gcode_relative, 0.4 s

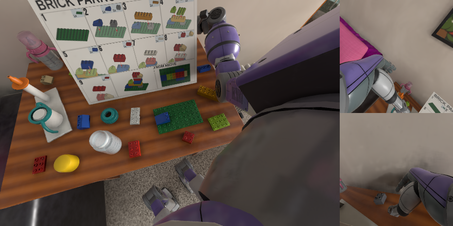R 593 -377 37, 26 79 -55, 96 -22 14, 26, tips 15 18 125, 15 75 125, 7 44 74, -10 40 66. L 418 336 355, 41 -83 -39, -90 -43 -4, 96, tips 15 12 123, 21 -106 124, 4 -106 125, -13 -107 122. Base. Head -40 66. Camera 153 -38 432, 31 -26 -91, -64 -77 0

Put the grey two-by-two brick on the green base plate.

T1 G91 G1 X11.1 Y23.0 Z-7.4 A0.0 B0.0 C0.0 S26.3
